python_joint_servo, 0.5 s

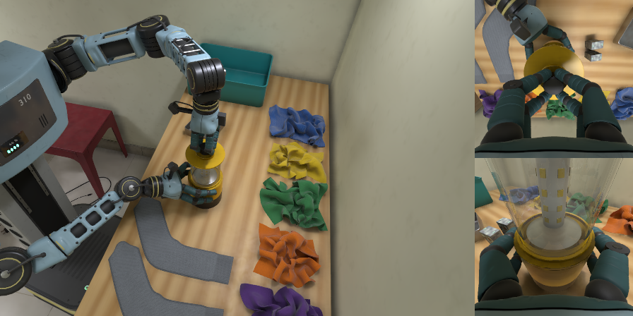R joints 48 13 -75 92 -3 -34 146, 541 167 75, 68 68 -27, 71 -70 0, 97, tips 19 -56 131, 19 58 131, -19 57 132, -19 -56 132. L joints 110 31 -94 74 105 -100 -37, 546 171 229, 0 -1 -100, -17 98 -1, 3, tips 20 9 130, 19 -11 131, -19 -10 131, -19 10 130. Torso joints 620. Base. Camera 796 -346 847, -19 63 -75, 92 38 8
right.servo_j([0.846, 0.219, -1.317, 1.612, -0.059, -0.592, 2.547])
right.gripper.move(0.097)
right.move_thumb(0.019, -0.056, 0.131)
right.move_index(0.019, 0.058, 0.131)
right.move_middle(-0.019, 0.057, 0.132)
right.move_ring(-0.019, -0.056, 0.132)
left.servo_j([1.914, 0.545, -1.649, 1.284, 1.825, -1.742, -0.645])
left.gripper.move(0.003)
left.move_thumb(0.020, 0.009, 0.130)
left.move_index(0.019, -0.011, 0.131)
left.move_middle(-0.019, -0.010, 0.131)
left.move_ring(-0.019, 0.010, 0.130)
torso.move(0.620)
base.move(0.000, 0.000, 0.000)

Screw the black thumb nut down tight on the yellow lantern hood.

right.servo_j([0.846, 0.219, -1.317, 1.610, -0.053, -0.590, 2.549])
right.gripper.move(0.083)
right.move_thumb(0.019, -0.021, 0.131)
right.move_index(0.020, 0.012, 0.129)
right.move_middle(-0.018, 0.015, 0.130)
right.move_ring(-0.018, -0.014, 0.130)
left.servo_j([1.869, 0.547, -1.578, 1.284, 1.779, -1.780, -1.967])
left.gripper.move(0.000)
left.move_thumb(0.019, 0.000, 0.127)
left.move_index(0.019, 0.001, 0.126)
left.move_middle(-0.019, 0.003, 0.124)
left.move_ring(-0.019, -0.002, 0.125)
